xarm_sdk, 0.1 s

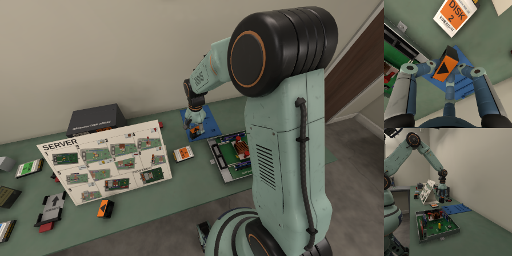R 464 54 116, -1 -1 -100, 95 30 -2, 15, tips 0 -25 146, 5 10 141, -5 10 142. Base. Camera 43 190 695, 59 -17 -79, -27 -96 0
arm.set_servo_cartesian([463.5, 53.7, 116.3, -179.1, 0.0, 107.5])
arm.set_gripper_position(92)
arm.move_thumb(0.0, -25.0, 145.7)
arm.move_index(5.1, 9.7, 141.2)
arm.move_middle(-5.4, 9.7, 142.1)
base.move(0.0, 0.0, 0.0)

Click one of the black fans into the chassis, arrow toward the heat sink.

arm.set_servo_cartesian([433.3, 35.4, 119.3, -178.6, -0.2, 87.5])
arm.set_gripper_position(77)
arm.move_thumb(0.0, 5.9, 128.6)
arm.move_index(-14.9, -8.6, 121.4)
arm.move_middle(17.3, -9.7, 119.2)
